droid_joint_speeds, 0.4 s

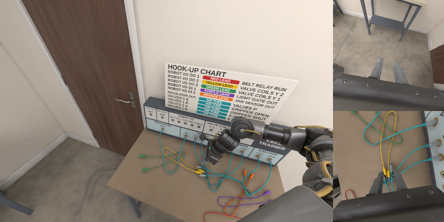R joints 35 65 -55 115 -61 -21 72, 418 -355 963, 22 27 -94, 77 -64 0, 30. L joints -56 15 71 129 -55 -36 82, 119 643 1042, 47 50 -73, 73 -68 0, 30. Torso joints 920. Base. Head -21 40. Camera 129 -31 1626, 71 -28 -64, -36 -93 0

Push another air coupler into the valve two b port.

[0.01, -0.15, -0.03, -0.17, 0.02, -0.05, -0.07, 0.79, 0.00, 0.00, 0.00, 0.00, 0.00, -0.01, 0.01, 0.73, 0.000, 0.000, 0.000, 0.000, 0.00, 0.00]
